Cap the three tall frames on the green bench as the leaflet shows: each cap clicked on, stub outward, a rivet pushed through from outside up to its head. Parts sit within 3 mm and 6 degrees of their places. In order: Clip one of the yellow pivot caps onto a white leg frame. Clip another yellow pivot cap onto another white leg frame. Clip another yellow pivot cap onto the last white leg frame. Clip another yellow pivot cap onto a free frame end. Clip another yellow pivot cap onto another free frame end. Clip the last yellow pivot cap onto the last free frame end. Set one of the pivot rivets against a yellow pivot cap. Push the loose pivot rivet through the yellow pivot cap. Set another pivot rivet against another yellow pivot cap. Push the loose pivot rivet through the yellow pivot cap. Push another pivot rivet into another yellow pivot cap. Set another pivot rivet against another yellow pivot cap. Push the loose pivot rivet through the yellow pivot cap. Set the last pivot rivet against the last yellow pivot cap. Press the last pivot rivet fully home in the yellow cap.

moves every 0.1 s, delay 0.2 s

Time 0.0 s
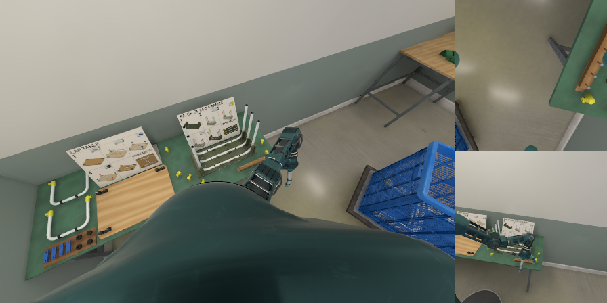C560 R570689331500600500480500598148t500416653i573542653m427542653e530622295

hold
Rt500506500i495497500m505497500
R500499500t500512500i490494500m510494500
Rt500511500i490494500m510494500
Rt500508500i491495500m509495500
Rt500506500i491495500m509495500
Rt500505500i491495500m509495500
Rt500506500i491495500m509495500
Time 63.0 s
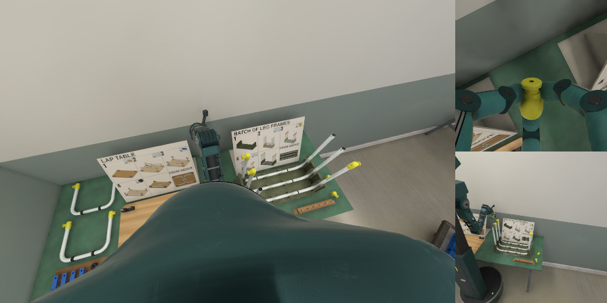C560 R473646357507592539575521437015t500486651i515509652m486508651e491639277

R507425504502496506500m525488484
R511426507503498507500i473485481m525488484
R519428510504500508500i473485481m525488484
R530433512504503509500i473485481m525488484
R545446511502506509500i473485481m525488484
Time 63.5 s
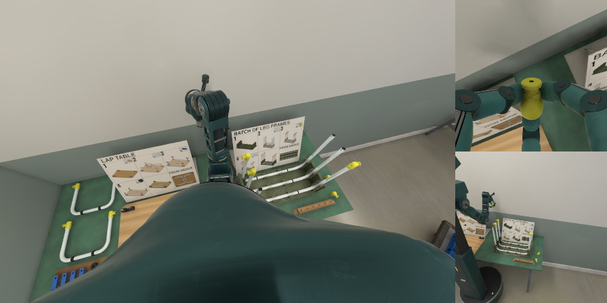C560 R476606359494590544574533442015t500486651i515509652m486508651e495621306

R560464509500508508500i473485481m525488484
R570482504497510507500i473485481m525488484
R574495499495511507500i473485481m525488484
R574505494494512506500i473485481m525488484
R572511491494512505500i473485481m525488484
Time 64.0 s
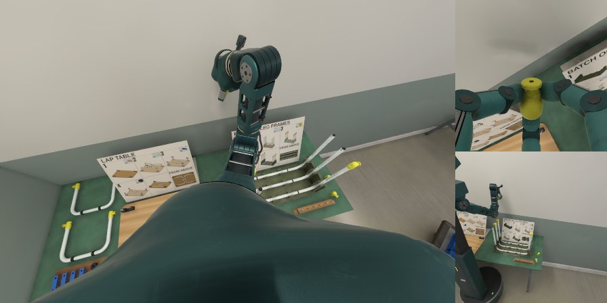C560 R504586364487588545560543433015t500486651i515508652m486508651e521607313

R571514487493513506500i473485481m525488484
R570515485493515506500i473485481m525488484
R570517483494516505500i473485481m525488484
R569518482494517504500t500517491i473485481m525488484
R568519481493518504500i473485481m525489484
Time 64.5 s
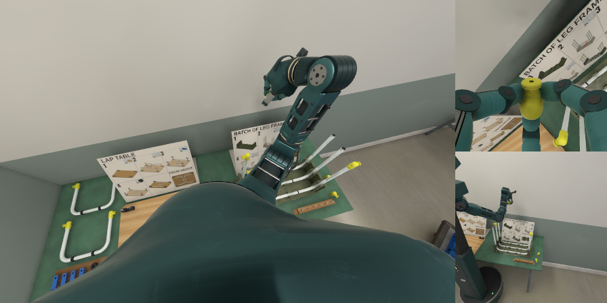C560 R542592358487592537537540416015t500486651i515508652m486508651e542608301

R566520481493519503500i473485481m525489484
R565521480493520503500i473485481m525489485
R564522478492521502500i473485481m525489485
R563523477492521501500i473485481m525489485
R563524475493521500500i473486481m525489485
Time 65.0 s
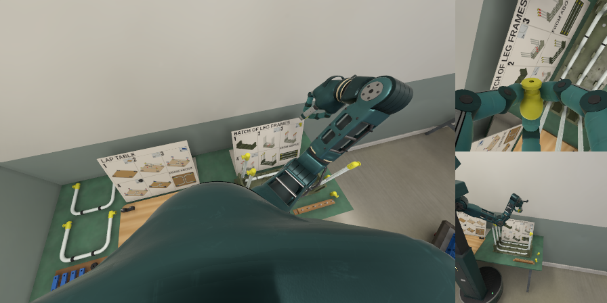C560 R574602349490595530507531405015t500486651i515508652m486508651e552607291

R559523476494519499500i473486481m525489485
R553521477494517499500i473486481m525489485
R544517481495515498500i473486481m525489484
R534513485497512498500i473486481m525489484
R522509490499508498500i473486481m525489485
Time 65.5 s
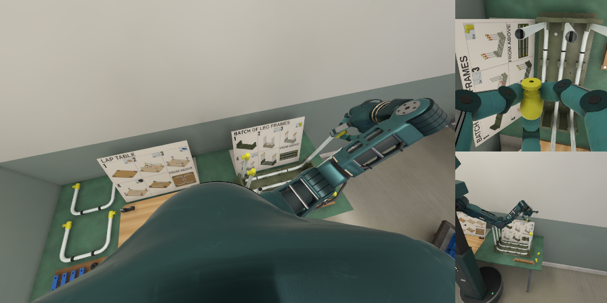C560 R608615335497598519470518406015t500486651i515508652m486508651e560603282

R512505494i473486481m525489485
R504502498500501499500i473486481m525489485
Ri473486481m525489485
Ri473486481m525489485
Ri473486481m525489485
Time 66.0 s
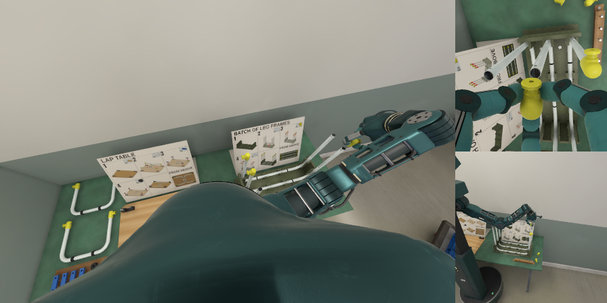C560 R617618331501598518462517409015t500485651i515508652m486508651e562603280

Ri473486481m525489485
R500500500499500499500i473486481m525490485
R500502501498498499500i473486481m525490485
R499504503496496500500i473486481m525490485
R499505503495494500500i473486481m525490485
R500505503495494499500i473486481m525490485
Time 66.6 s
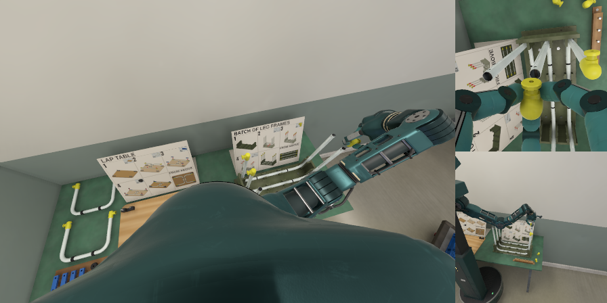C560 R617619331501599515464514408015t500486651i515508652m486508651e562602281

R500505503496495499500i473486481m525490485
R499503502497497499500i473486481m526490485
Ri473486481m526490485
Ri473486481m526490485
Ri473486481m526490485
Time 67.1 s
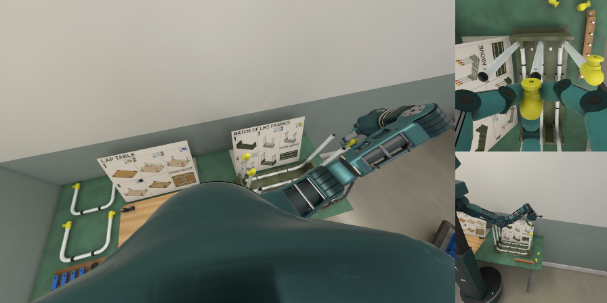C560 R617621332501600509471509405015t500485651i515508652m486508651e562601283

Ri472486480m526490484
R502503500500499501500i472486480m526490484
R506510500501499501500i472486480m526490484
R507513501502499501500i473486481m526490484
R503512500i473486481m526490484
R501508500i472486480m526490484
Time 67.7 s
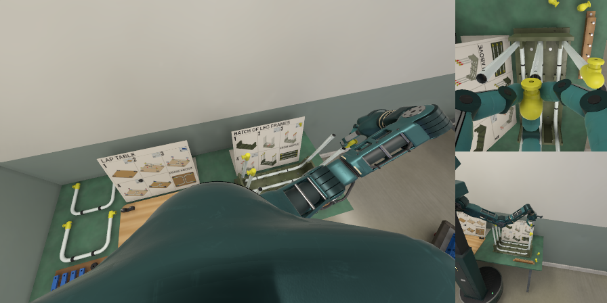C560 R618624332500600510472509404015t500485651i515508652m486508652e562600282

R499506500i472486480m526490484
R499506500i472486480m526490484
R499507500i472486480m526490484
R500506500t501516491i472486480m526490484
R500503500i472486480m526490484
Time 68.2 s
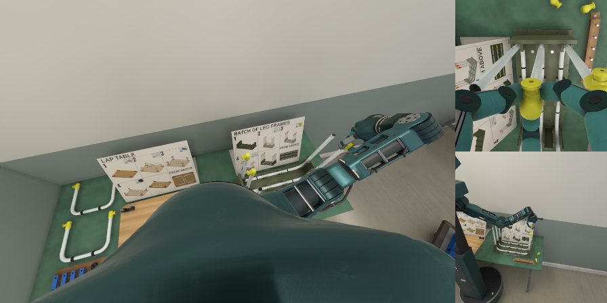C560 R619628332500599510472510404015t500485651i515508652m486508652e562602282

Ri472486480m526490484
R500500500i472486480m526490484
Ri472486480m526490484
R500503500t501516491i472486480m526490484
R500509500t501516491i472486480m526491484
R500513500t501516491i472486480m526491484
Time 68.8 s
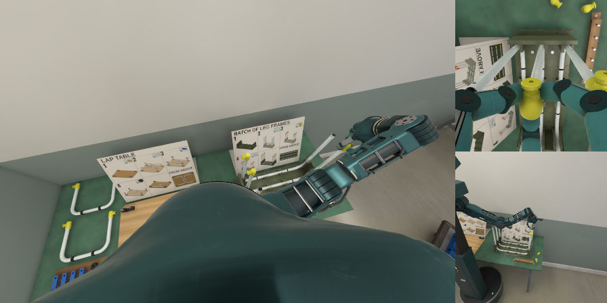C560 R619629332500599510472510404015t500485651i515508652m486508652e561603282

R500512500t501516491i472486480m526491484
R500510500t501516491i472486480m526491484
R500509500t501516491i472486480m526491484
R500509500t501516491i472486480m526491484
R500510500t501516491i473486481m526491484
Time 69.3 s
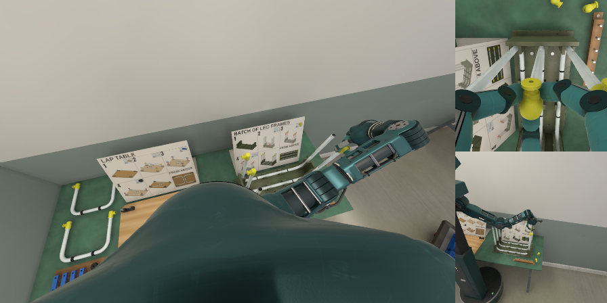C560 R619635332500599510472510404015t500485651i514508652m486508652e560605281

R499512500t501516491i473486481m526491484
Ri473486481m526491485
Ri473486481m525491485
Ri473486481m525491485
R500510500499501501500i473486481m525491485
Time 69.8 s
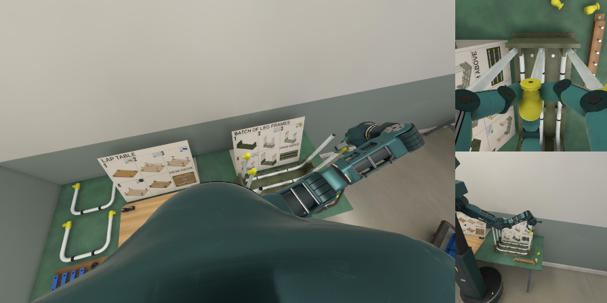C560 R619636333501599511472511405015t500485651i514508651m486508651e560606281

Rt501516492i473486482m525491485
R499510500499500501500t501516492i473487482m525491485
Ri473486481m525491485
R499507500t500508496i485493492m514495494
R499501500t500500499i499500500m501500500
R499499500t500499500i501500500m499500500
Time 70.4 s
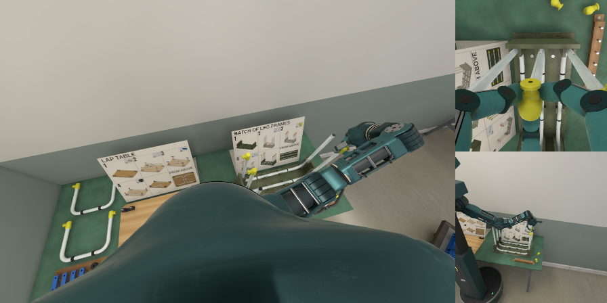C560 R619636333501599511472511405015t500485651i514508651m486508651e560606281

Rt500499500i501500500m499501500
R500500500t500498500i501500499m499501499
Rt500497500i501501500m498501500
R500496500t500491501i508505500m492505500
R500490501t500490501i509505501m491505501
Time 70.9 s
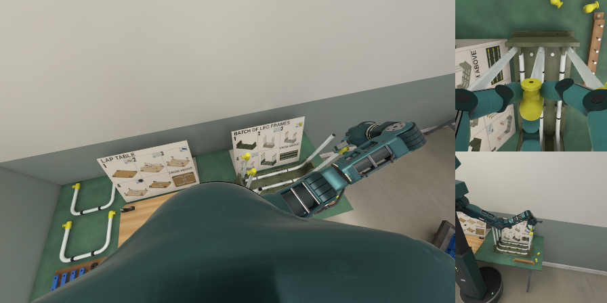C560 R618636332500599510472510405021t500482651i517510652m483510651e560606281

R500483501t500492501
R500477500m497502501
R500472501499498498500
R501468504499494495500t500499500
R501470510498489490500
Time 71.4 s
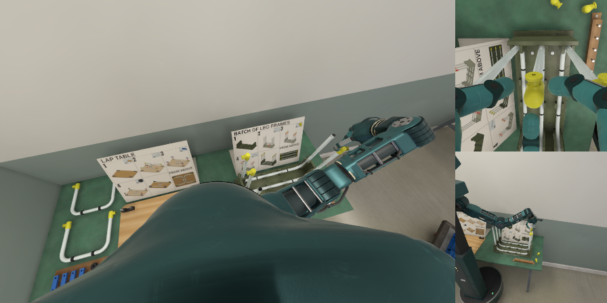C560 R619628332500599510472510404041t500471652i525515652m474515652e562602282

R501475516497483486500
R501481521497480483500
R501485523497479482500
R501488524496479482500
R501489524496479482500
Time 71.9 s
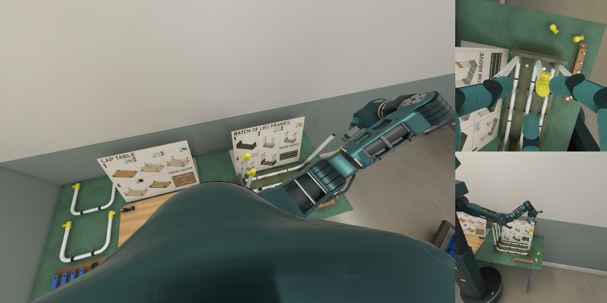C560 R620615340521597509500509400042t500471652i525515652m474515653e561597288

R500490523497481483500
R500491521498483484500
R501493516498486487500
R500495512498489490500
R500497508499493494500
